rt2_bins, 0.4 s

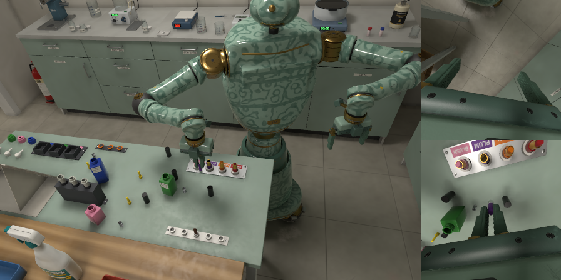R 389 -350 133, 1 -1 -100, 35 94 -1, 10. L 399 198 132, 0 0 -100, 0 100 0, 110. Base. Camera 1125 -323 952, -72 2 -69, 12 99 -9

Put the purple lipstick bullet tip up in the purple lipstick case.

0 78 151 119 128 128 128 233 128 128 128 128 128 128 0 128 128 128
